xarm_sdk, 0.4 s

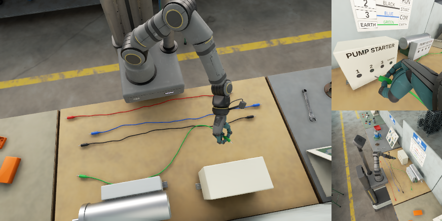R 456 296 107, 54 42 -73, 58 -81 -4, 2, tips 15 28 90, 16 47 92, 5 38 52. Base. Camera 636 36 918, -41 5 -91, 19 98 -3
arm.set_servo_cartesian([456.4, 296.4, 107.2, -176.7, -43.0, 33.4])
arm.set_gripper_position(22)
arm.move_thumb(14.8, 28.1, 90.0)
arm.move_index(15.6, 47.4, 92.1)
arm.move_middle(5.4, 38.2, 52.3)
base.move(0.0, 0.0, 0.0)

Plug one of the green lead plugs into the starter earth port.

arm.set_servo_cartesian([459.2, 248.4, 105.4, -178.0, -40.6, 14.9])
arm.set_gripper_position(0)
arm.move_thumb(16.8, 38.1, 86.0)
arm.move_index(17.6, 35.4, 84.1)
arm.move_middle(5.4, 38.2, 51.3)
base.move(-0.1, 0.0, 0.0)
